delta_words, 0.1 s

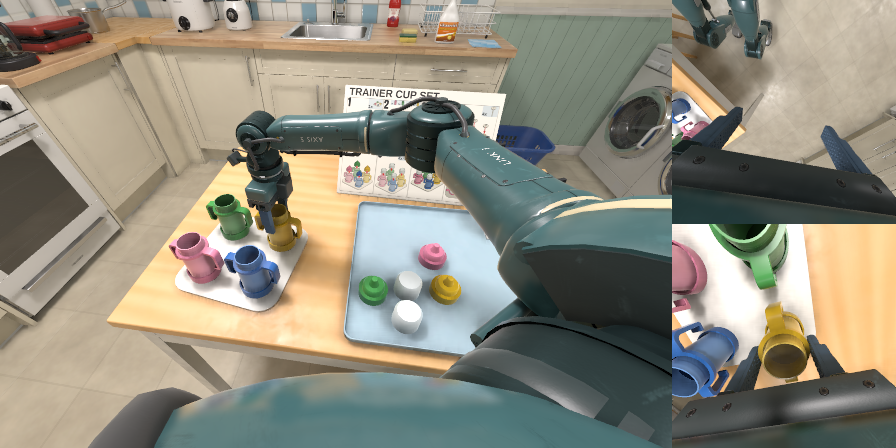R -137 438 457, 0 100 0, 27 0 96, 64. L -429 155 -73, 0 100 0, -85 0 -53, 110. Base. Head -32 45. Camera 527, 0 71 71, 100 0 0

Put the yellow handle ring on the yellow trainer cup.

R down 1 tipaway 0 open 14 L right 0 B500500500
